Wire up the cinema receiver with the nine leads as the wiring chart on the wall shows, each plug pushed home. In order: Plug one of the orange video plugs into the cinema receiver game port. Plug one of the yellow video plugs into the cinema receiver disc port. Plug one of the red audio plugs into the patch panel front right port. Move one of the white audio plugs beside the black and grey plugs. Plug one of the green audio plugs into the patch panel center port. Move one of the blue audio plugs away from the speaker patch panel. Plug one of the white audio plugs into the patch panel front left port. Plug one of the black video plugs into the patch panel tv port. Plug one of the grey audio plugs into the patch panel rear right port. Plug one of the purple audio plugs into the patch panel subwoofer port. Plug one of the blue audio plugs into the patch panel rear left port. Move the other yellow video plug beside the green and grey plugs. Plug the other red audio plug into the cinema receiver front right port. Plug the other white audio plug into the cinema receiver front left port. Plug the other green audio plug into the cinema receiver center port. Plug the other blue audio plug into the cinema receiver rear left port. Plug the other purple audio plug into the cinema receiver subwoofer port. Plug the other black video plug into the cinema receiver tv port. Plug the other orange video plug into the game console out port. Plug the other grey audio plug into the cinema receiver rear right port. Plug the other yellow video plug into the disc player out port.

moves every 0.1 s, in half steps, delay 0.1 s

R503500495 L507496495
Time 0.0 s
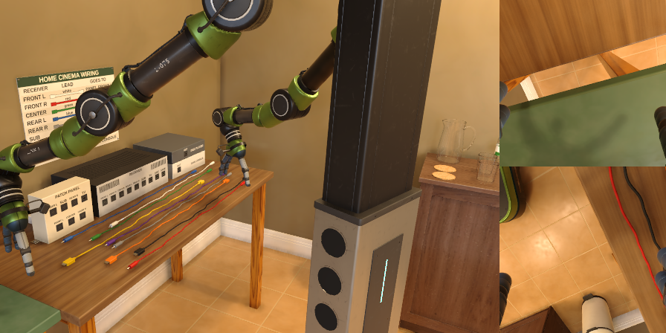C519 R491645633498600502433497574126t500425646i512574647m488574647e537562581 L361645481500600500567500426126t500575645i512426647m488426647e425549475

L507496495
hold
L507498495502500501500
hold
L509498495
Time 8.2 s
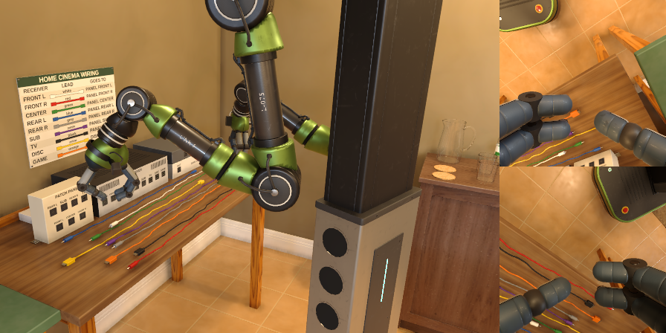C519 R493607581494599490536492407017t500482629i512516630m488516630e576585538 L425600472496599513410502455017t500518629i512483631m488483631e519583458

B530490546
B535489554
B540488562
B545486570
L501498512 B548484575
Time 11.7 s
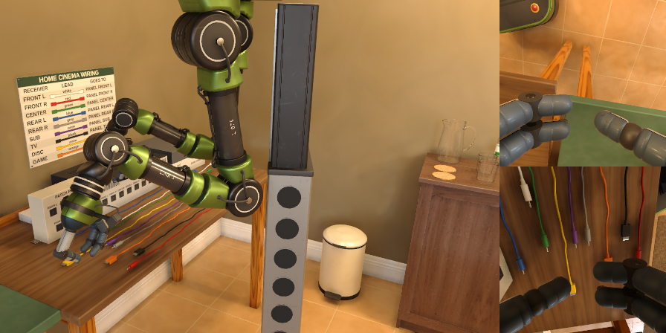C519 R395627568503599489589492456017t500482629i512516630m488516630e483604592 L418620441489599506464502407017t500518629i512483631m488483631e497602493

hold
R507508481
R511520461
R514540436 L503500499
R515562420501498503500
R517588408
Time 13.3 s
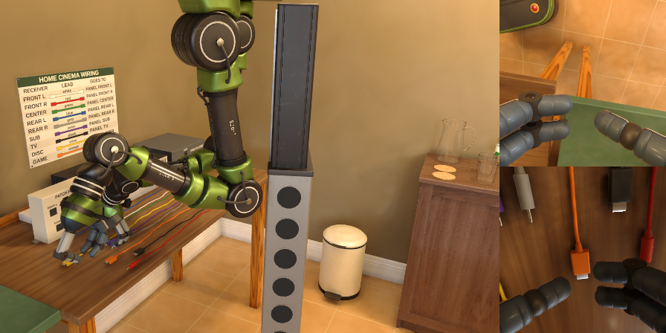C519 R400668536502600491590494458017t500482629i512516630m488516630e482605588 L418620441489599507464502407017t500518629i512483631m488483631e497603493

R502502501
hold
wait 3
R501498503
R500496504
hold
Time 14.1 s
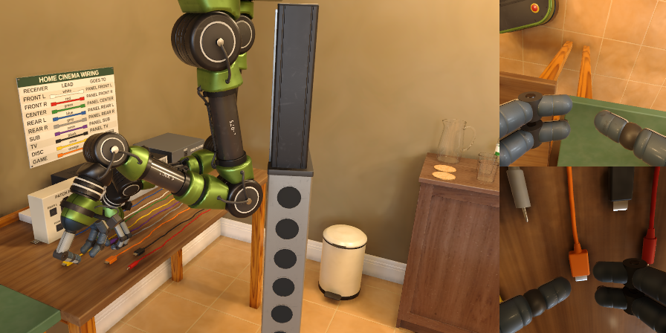C519 R400669536501600490590495458017t500482629i512516630m488516630e482605588 L418620441489599507464502407017t500518629i512483631m488483631e497603493

hold
hold
R502510501t500498500i500502500m500502500
R502522501500498500500t500494500i500506500m500506500
R502532501t500495500
R500536500499498502500
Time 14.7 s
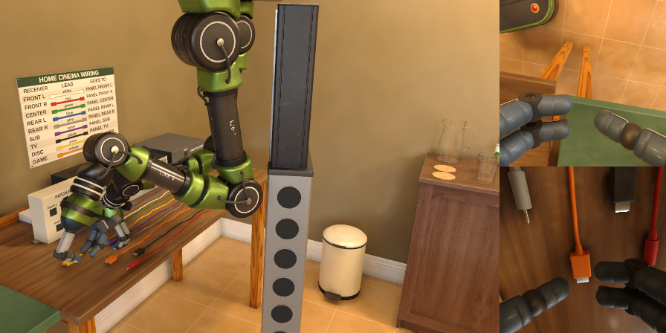C519 R400670536501600490591495458021t500480629i512518630m488518630e482605588 L418620441489599507464502407017t500518629i512483631m488483631e497603493

R500534500
R500528500
R502522501
R502516501
hold
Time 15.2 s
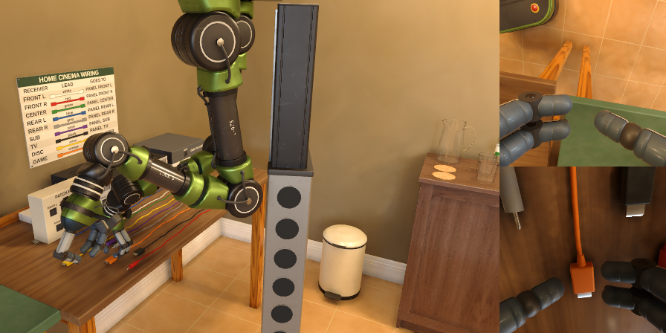C519 R399676536501600490591495459029t500477629i512522630m488522630e481605588 L418620441489599507464502407017t500518629i512483631m488483631e497603493

R502504501
hold
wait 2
R502502501
R502504501
R502506501
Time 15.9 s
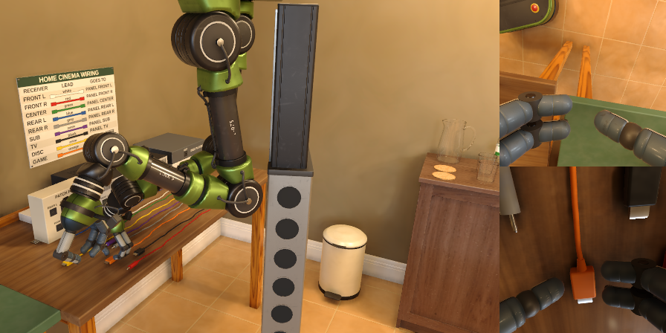C519 R399678536501599490591495459029t500477629i512522630m488522630e481605588 L418620441489599507464502407017t500518629i512483631m488483631e497603493

R502508501
R502508501
R502508501
R502508501
R502508501
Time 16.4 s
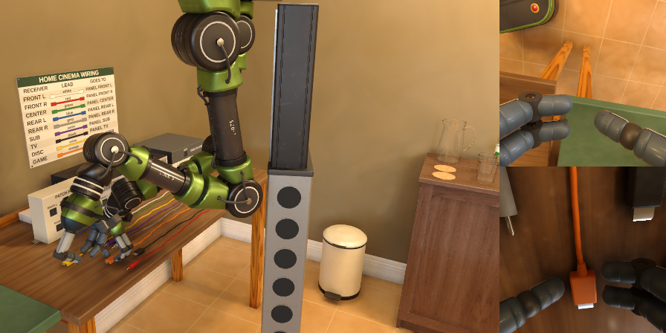C519 R399679536501600490591495459029t500477629i512522630m488522630e481605588 L418620441489599507464502407017t500518629i512483631m488483631e497603493

R502508501
R502510501
R502498501
Rt500499501
hold
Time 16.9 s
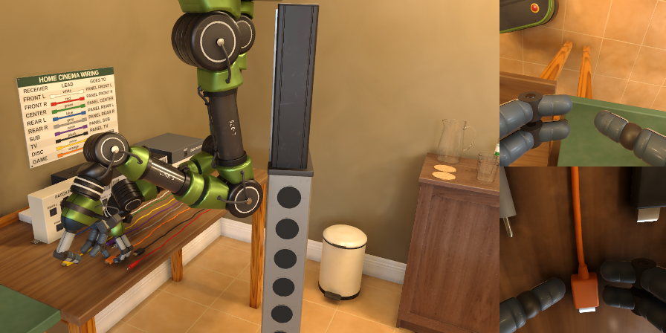C519 R399680536500600490591496459028t500477628i512522630m488522630e480604587 L418620441489599507464502407017t500518629i512483631m488483631e497603493

Rt500499501
hold
Rt500499501
hold
R503498499
R502492496
R501492494
R500496496
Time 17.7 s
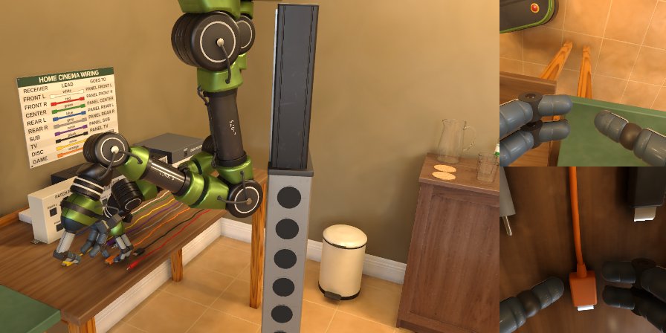C519 R399680536501600490591495459029t500476630i512522630m488522630e480605588 L418620441489599507464502407017t500518629i512483631m488483631e497603493

R500500496t500500499
R501504498
R502504501
R502504501
hold
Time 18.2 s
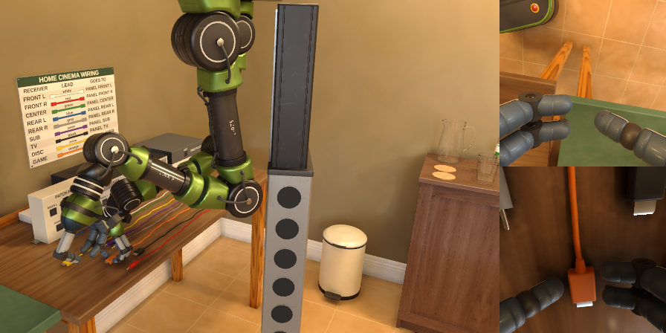C519 R399680535501599490591495459029t500476629i512522630m488522630e480604587 L418620441489599507464502407017t500518629i512483631m488483631e497603493

hold
R502500501i500499500m500499500
R502504501t500504500i500495500m500495500
R502508501
Rt500504500i500495500m500495500
R504508502t500504501i500495500m500495500
Rt500504501i500495500m500495500
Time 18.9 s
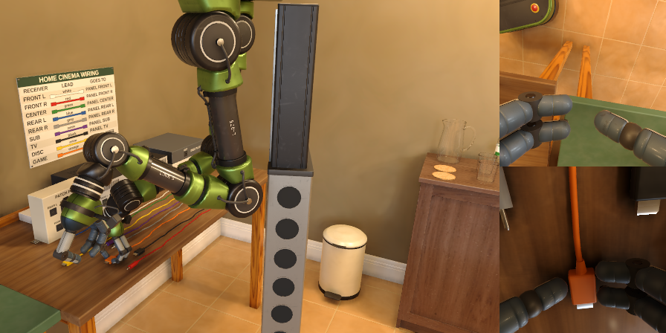C519 R399680535500600490591496459021t500480628i512518630m488518630e480604587 L418620441489599507464502407017t500518629i512483631m488483631e497603493

R505504503t500499501i500500501m500500501
R504494504t500506497i500495497m500495497
R504478506t500513492i500489494m500489494
R499450511t500519487i500485491m500485491
R496424512498502499500t500517488
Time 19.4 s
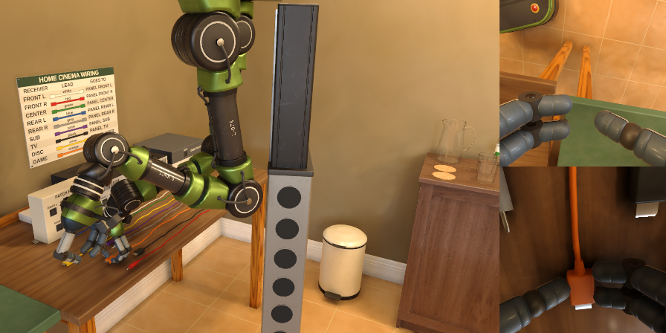C519 R399680536501600490591495459016t500482628i512515630m488515630e480605587 L418620441489599507464502407017t500518629i512483631m488483631e497603493

R494396517498508499500t500517490i500485492m500485492
R492376521498516499500
R494362530500524500500t500516491
R498360544500528500500
R506370565500530500500
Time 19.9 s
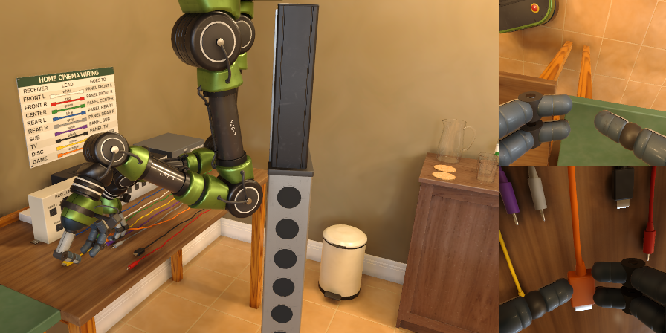C519 R397660539500599489588495453014t500484626i512515630m488515630e482605589 L418620441489599507464502407017t500518629i512483631m488483631e497603493

R515384588499532497500
R525406613499536497500
R531426627499538497500
R536448639501540498500i500484491
R540462645500540500500
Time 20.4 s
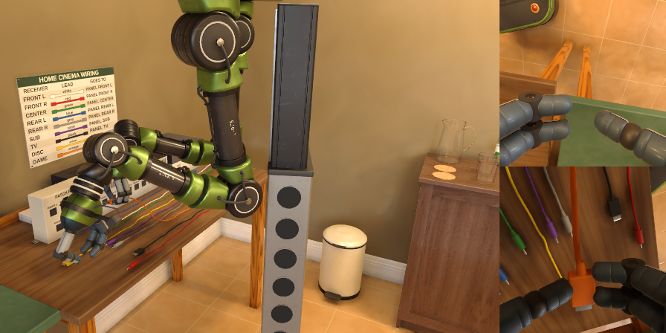C519 R400638556498599488575494434014t500484626i512515630m488515630e486605592 L418620441489599507464502407017t500518629i512483631m488483631e497603493

R543476647500542500500
R544486649500542500500
R545494647501544498500
R544498649501544498500
R544502649501546498500
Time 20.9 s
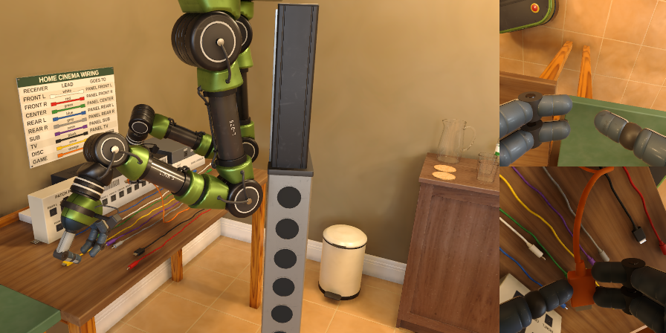C519 R407633584495599488554492416014t500484626i512515630m488515630e499604596 L418620441489599507464502407017t500518629i512483631m488483631e497603493

R543506651502546501500
R542512650502546501500
R540520649503546499500
R535526649501546498500t500515492m500484491
R534532648501544498500
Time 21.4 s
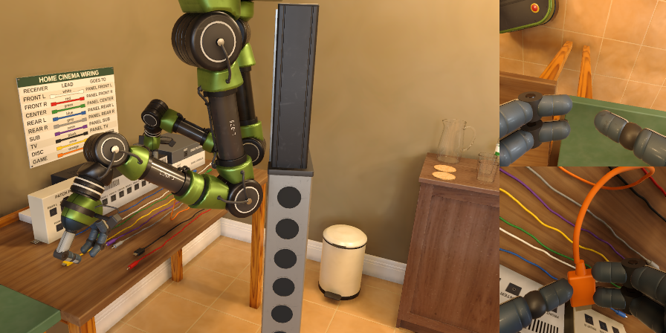C519 R415634613492599489526491404014t500484626i512515630m488515630e505603590 L418620441489599507464502407017t500518629i512483631m488483631e497603493

R529540648500544500500
R529546648501542498500
R526552647503542499500
R524556646503540499500
R521560642502540501500
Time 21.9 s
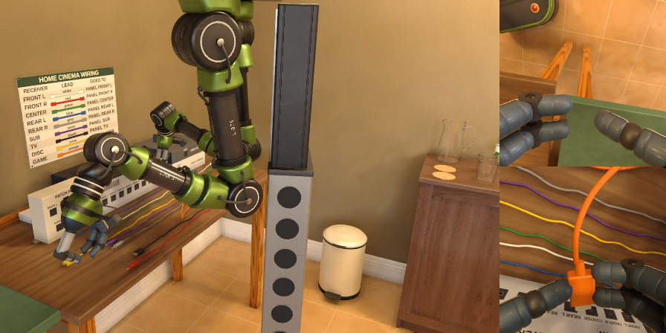C519 R420642642490599490497490401014t500483627i512515630m488515630e497604587 L418620441489599507464502407017t500518629i512483631m488483631e497603493

R519562641500538500500
R517564640501536498500
R516566639501534498500
R509566634503530499500
R501564623503526499500
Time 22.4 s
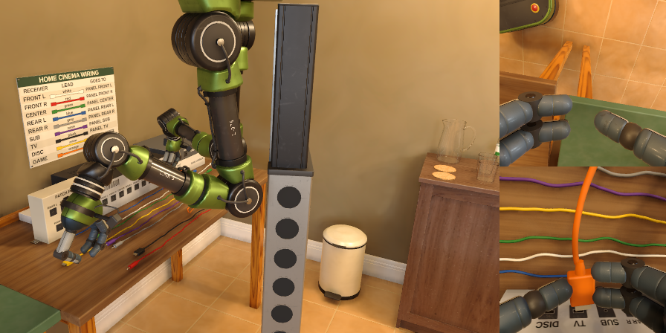C519 R423654670488599492472489405014t500483627i512515630m488515630e485605595 L418620441489599507464502407017t500518629i512483631m488483631e497603493

R490560602502522501500
R482554582502516501500
R477542556
R478532536
R484518519
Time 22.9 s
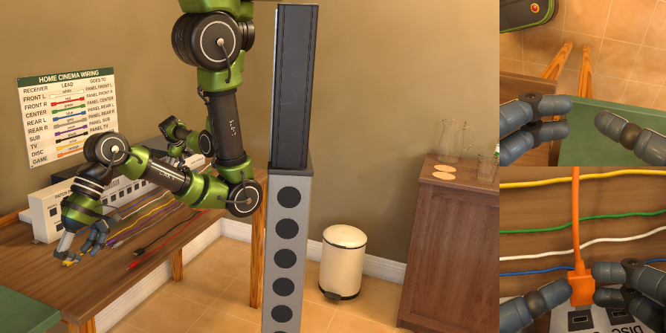C519 R421666689487599494459489409014t500483627i512515630m488515630e474603609 L418620441489599506464502407017t500518629i512483631m488483631e497603493

hold
hold
Ri500484490
hold
hold
R498500499
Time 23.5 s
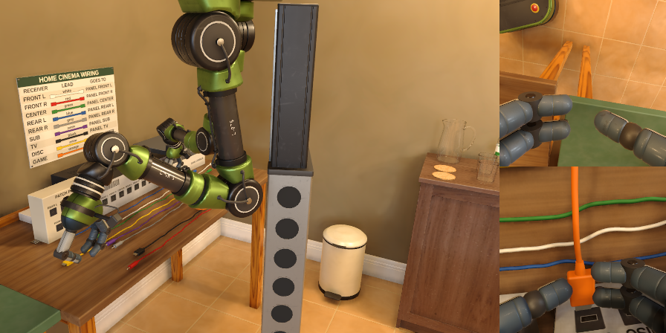C519 R419668692487599495459490409014t500483627i512515630m488515630e472602612 L418620441489599506464502407017t500518629i512483631m488483631e497603493

R494500499
R491500500499500497500
R488502501
R487502503
R486502502498500499500
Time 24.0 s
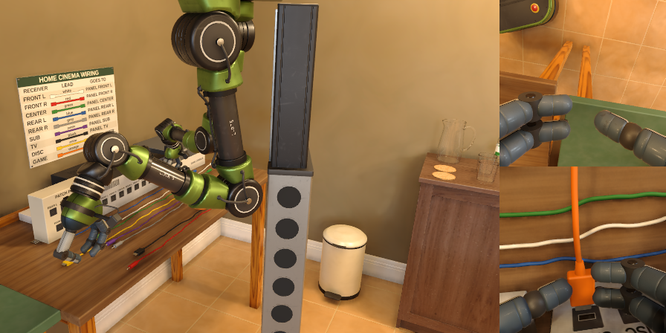C519 R417669692488599495459490409014t500483627i512515630m488515630e471601613 L418620441489599506464502407017t500518629i512483631m488483631e497603493

R486502502498500499500
R488502501
R489500504
R488498505
R488498505
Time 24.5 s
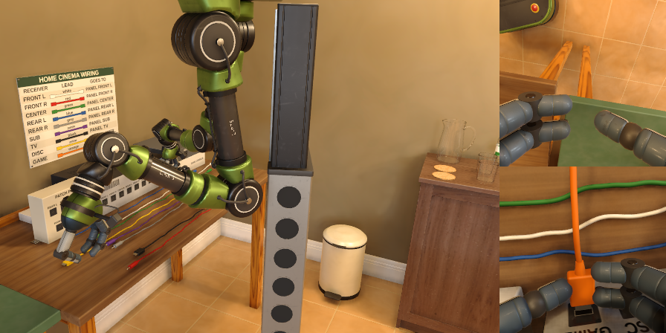C519 R414669693489599494459489410014t500483627i512515630m488515630e469601615 L418620441489599506464502407017t500518629i512483631m488483631e497603493

R489498504
R488498505
R486498506
R483498507
R482498509
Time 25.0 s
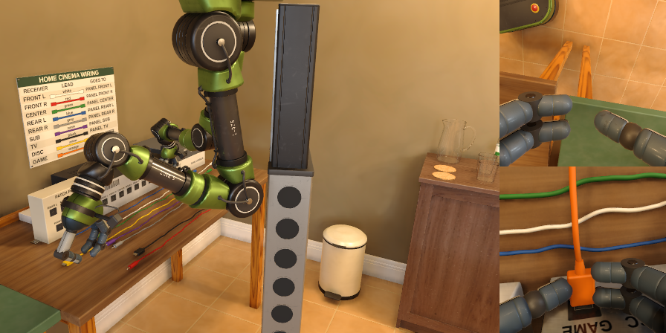C519 R413669693489599494458489410014t500483627i512515630m488515630e467600616 L418620441489599507464502407017t500518629i512483631m488483631e497603493

R479498510
R477498511
R479500510
R485498508t500517489i500485492m500485492
R488498505
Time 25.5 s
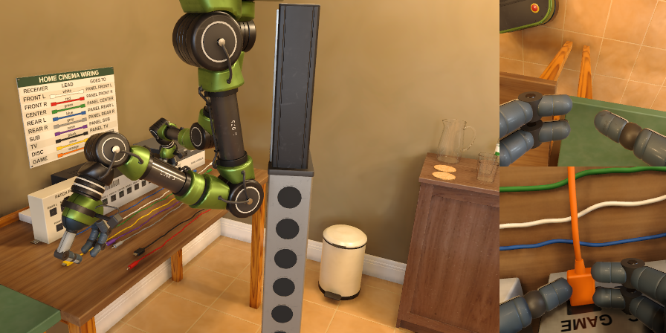C519 R412669694489599493458489410014t500483627i512515630m488515630e466599618 L418620441489599507464502407017t500518629i512483631m488483631e497603493

R494498504
R497498501500498500500
R498498499
R498498499
hold
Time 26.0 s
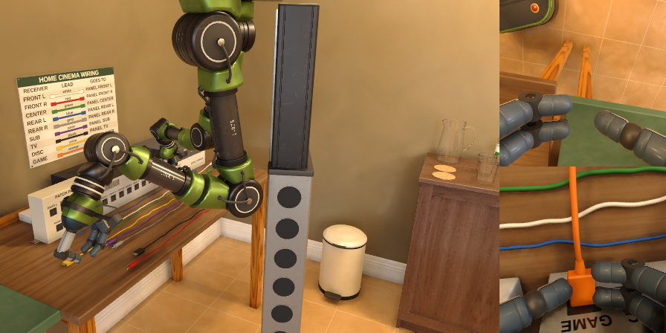C519 R412669694489599494459489409014t500483627i512515630m488515630e466599617 L418620441489599506464502407017t500518629i512483631m488483631e497603493

hold
R497498501500500500500
hold
hold
R501498498
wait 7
Rt500512493i500489495m500489495
Rt500504498i500496499m500497499
Rt500499500i500501500m500501500
Rt500498500i500502500m500502500
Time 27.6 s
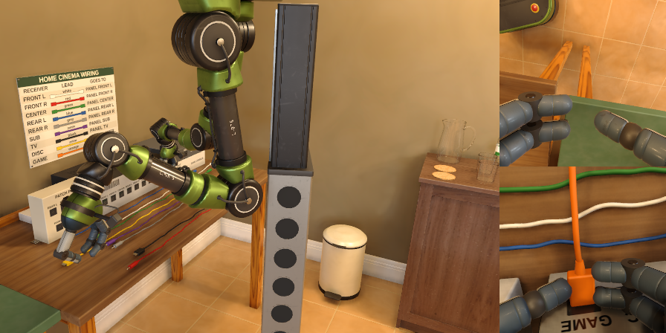C519 R412669694489599493459489409017t500482627i512516631m488516630e467600617 L418620441489599506464502407017t500518629i512483631m488483631e497603493

Rt500497500i500503500m500503500
Rt500497500i500504500m500504500
Rt500497500
R503498499i500504499m500504499
R505496498t500500501m500503500
R509484495i500502500
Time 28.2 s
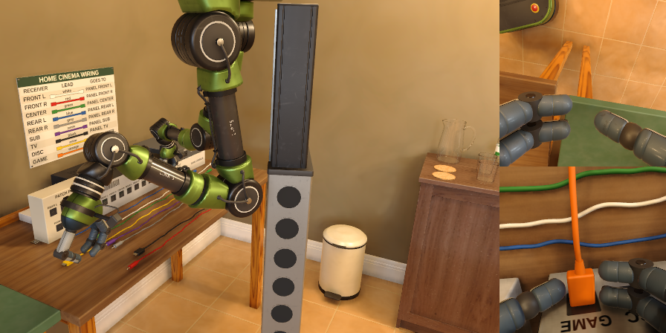C519 R412669694489599493459489409026t500478627i512521630m488521630e467600617 L418620441489599506464502407017t500518629i512483631m488483631e497603493

R515470487t500499501
R519456467500496500500t500499501
R516452441500490500500t500498501m500501500
R500462402500480500500
R482476370500472500500
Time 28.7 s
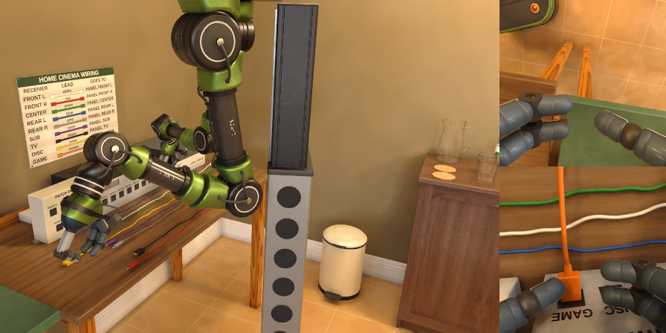C519 R414663688489599493462489408028t500477629i512522630m488522630e470601612 L418620441489599506464502407017t500518629i512483631m488483631e497603493

R466490347502466501500
R456498336502462501500
R453502334501458503500
R451504333499454502500
R451504333499452502500
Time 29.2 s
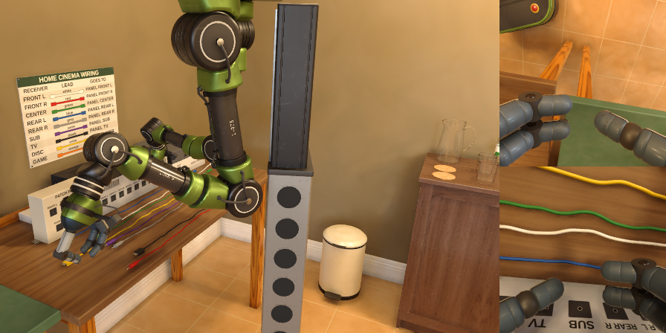C519 R407661658491599492485491402029t500476629i512522630m488523630e480605598 L418620441489599506464502407017t500518629i512483631m488483631e497603493

R450504330499450502500
R450504330499448502500
R450506330499446502500
R450506330499446502500
R450506330499444502500
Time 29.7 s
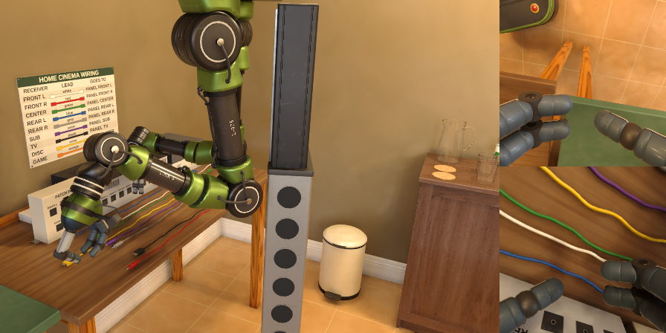C519 R397662625493599491519492402029t500476629i512522630m488523630e487605593 L418620441489599506464502407017t500518629i512483631m488483631e497603493

R450506330501444503500
R448506329501444503500
R448506329499446502500
R448508331499446502500
R448510331499448502500
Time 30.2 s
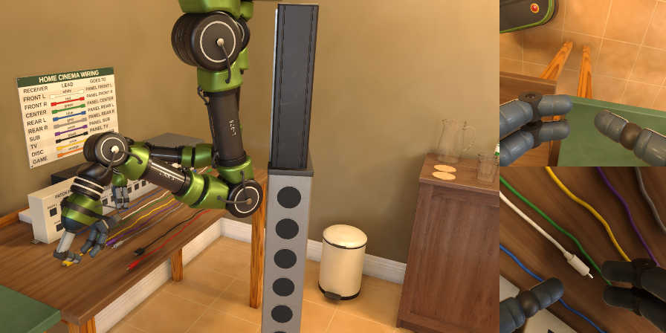C519 R387664592496599490554494416029t500476629i512522630m488523630e485605593 L418620441489599506464502407017t500518629i512483631m488483631e497603493

R449514332499450502500
R448514329499452502500
R449516332499454502500
R450516335499458502500
R454516345499462502500
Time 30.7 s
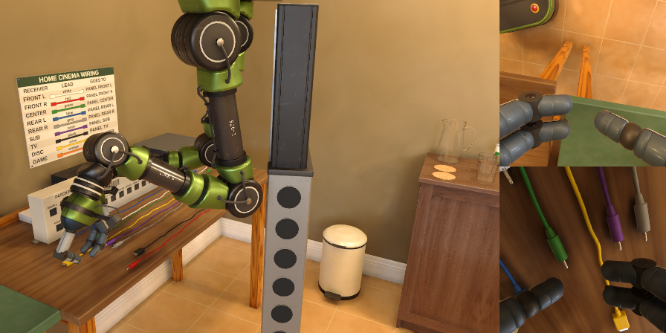C519 R377667559499600490578495438029t500476629i512522630m488523630e472604587 L418620441489599506464502407017t500518629i512483631m488483631e497603493

R459512362499468502500
R465510382499474502500
R472508408499482502500
R480506432497488501500
R489502459498492499500
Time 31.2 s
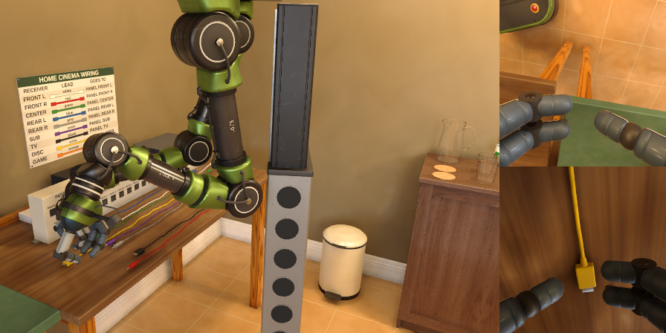C519 R369669535500600491589495454029t500476629i512522630m488523630e459599576 L418620441489599507464502407017t500518629i512483631m488483631e497603493

hold
hold
hold
hold
R502502501i500499500
R501514503499500502500t500501500m500499500
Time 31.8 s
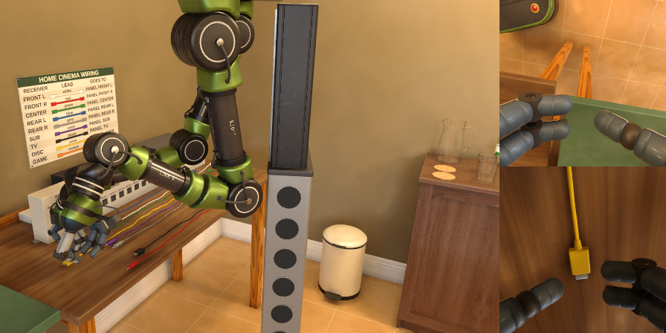C519 R368670531501600490590495457029t500476629i512522630m488523630e456597573 L418620441489599507464502407017t500518629i512483631m488483631e497603493

R503528504t500506497i500495498m500495498
R503538504t500502499i500498499m500498499
R503542504t500507497i500495498m500495498
R503540504t500498502i500502501m500501501
R503536504
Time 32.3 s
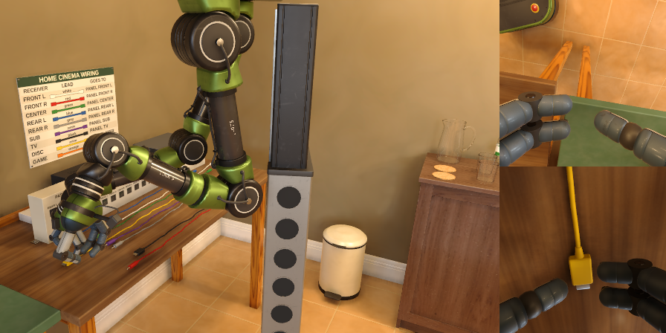C519 R368675531501599490590495457022t500480627i512519629m488520629e455597573 L418620441489599507464502407017t500518629i512483631m488483631e497603493

R502528501
R502520501i500501501m500501501
R502512501
hold
hold
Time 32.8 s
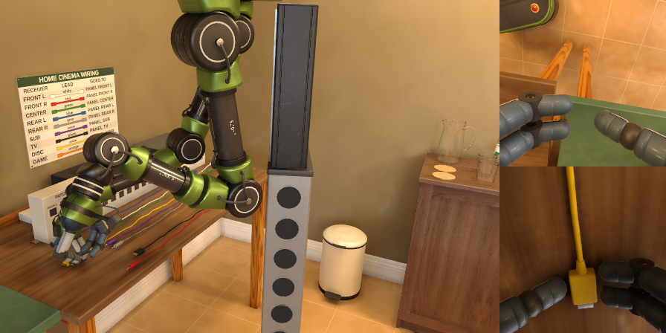C519 R368680531500599490590495457025t500479629i512521630m488521630e453596572 L418620441489599507464502407017t500518629i512483631m488483631e497603493

hold
R504506502t500503501i500496500m500496500
R504508500i500495500m500495500
R504508500t500503501i500495500m500495500
Rt500503501i500495500m500495500
R506508501t500502500i500498499m500498499
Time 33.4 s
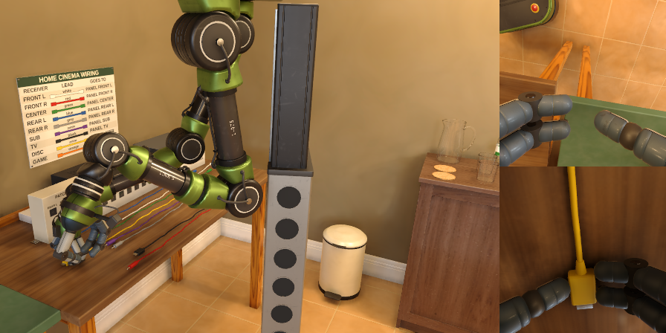C519 R368680531500599490590496457018t500482628i512517631m488517631e453596572 L418620441489599507464502407017t500518629i512483631m488483631e497603493

R506506501t500510495i500492496m500492496
R505494503t500517489i500487492m500487492
R506476505t500518488i500486492m500486492
R503448508i500485492m500485492
R502422510500502500500t500513493i500487494m500487494
R502396514500508500500t500510496i500489495m500489495
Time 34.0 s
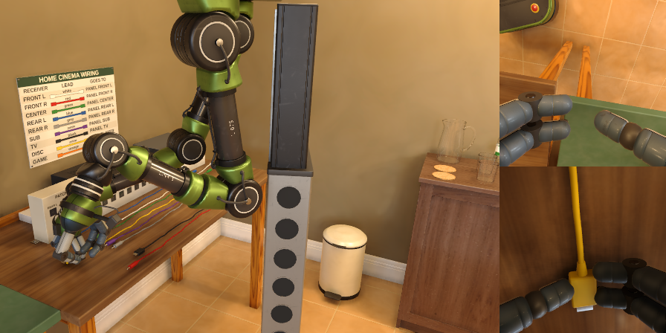C519 R368678531500599490590495457014t500485626i512516630m488516630e454597573 L418620441489599507464502407017t500518629i512483631m488483631e497603493

R502376519500516500500t500511495i500488494m500488494
R505362527498522499500t500514492i500486493m500487493
R509358540498526499500t500516490i500485492m500486492
R520368563498530499500t500517490m500485492
R529382586500534500500
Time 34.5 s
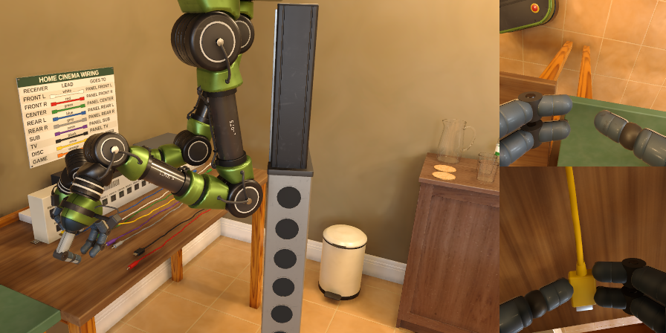C519 R368655535499599489585495448014t500484627i512516630m488516630e458599576 L418620441489599507464502407017t500518629i512483631m488483631e497603493

R542406608501536498500t500516490i500484491
R548426624501538498500
R554448634499538497500
R556464639499540497500
R559476643499542497500
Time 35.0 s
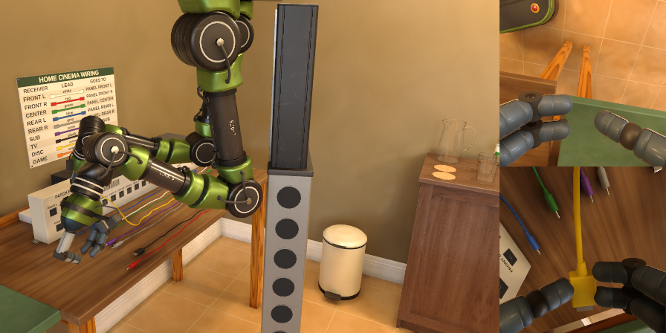C519 R375636555496599489570495429014t500484627i512516630m488516630e466602583 L418620441489599507464502407017t500518629i512483631m488483631e497603493

R560486644501542498500
R560492646500544500500
R560498646500544500500
R560502646500544500500
R560506644501544498500
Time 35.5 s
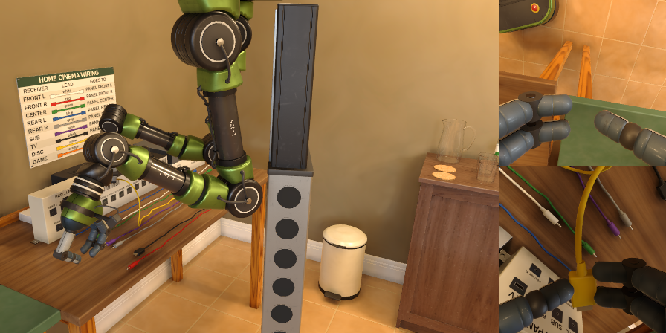C519 R386633584494599489547493412014t500484627i512516630m488516630e478604591 L418620441489599507464502407017t500518629i512483631m488483631e497603493

R559510643501544498500
R557516642501544498500
R554524643500544500500
R554532643500544500500
R553540640501544498500
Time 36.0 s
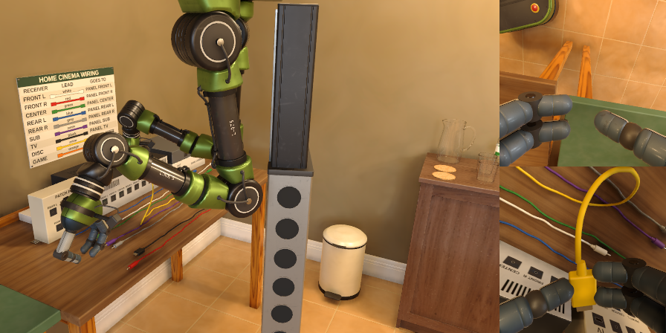C519 R397635612491599490519492402014t500484627i512516630m488516630e487605593 L418620441489599507464502407017t500518629i512483631m488483631e497603493

R551544639501542498500
R550550638503542499500
R548556638502540501500
R546562637502540501500
R544564636500538500500
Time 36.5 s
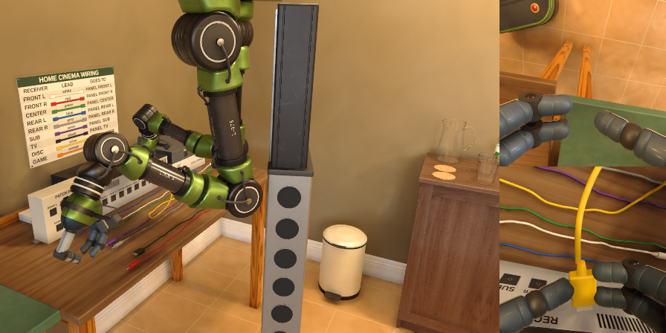C519 R406644639489599492491491401014t500484627i512516630m488516630e488605592 L418620441489599507464502407017t500518629i512483631m488483631e497603493

R543566635501536498500
R540568631501532498500
R532568625503530499500
R523568616503526499500
R508564600502520501500t500515491m500484491
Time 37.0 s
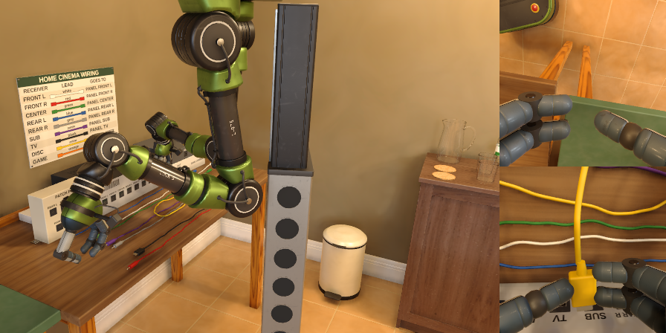C519 R414657665488599494468490406014t500484627i512516630m488516630e481605597 L418620441489599507464502407017t500518629i512483631m488483631e497603493

R493556581502514501500
R483546556
R480532537
R486518520
Rt500514492i500485491m500486492
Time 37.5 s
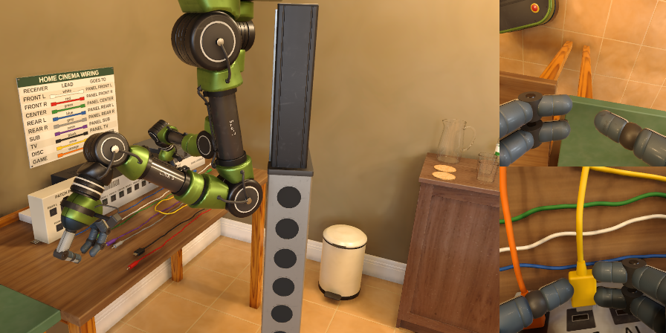C519 R412668681487599495459490409014t500484627i512516630m488515630e473603606 L418620441489599506464502407017t500518629i512483631m488483631e497603493

Rt500510496i500488493m500489494
R500500500
hold
Rt500511494i500489494
hold
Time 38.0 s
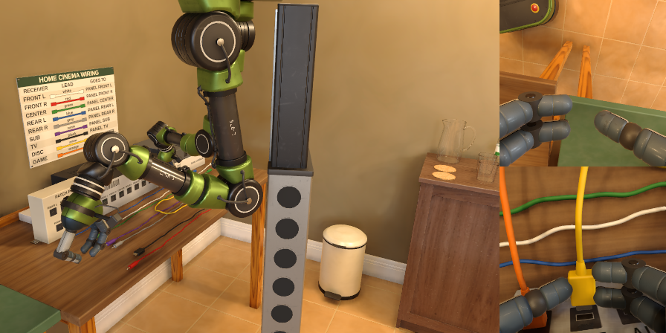C519 R411669682487599496459491409015t500483628i512516630m488515630e472603608 L418620441489599506464502407017t500518629i512483631m488483631e497603493

hold
hold
R501498498
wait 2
R498498499502502496500
R495498502506502492500
R491498505510500489500
R489498504507500490500
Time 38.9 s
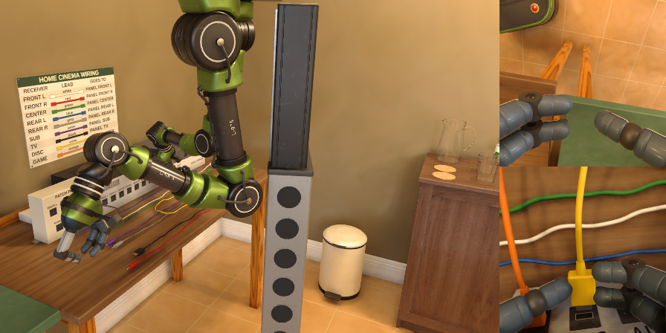C519 R411669682489599497458492410015t500483628i512516630m488515630e471602608 L418620441489599506464502407017t500518629i512483631m488483631e497603493

R488498505
R488496505
R491498505
R489498504
R488498505t500514492i500488493m500488494
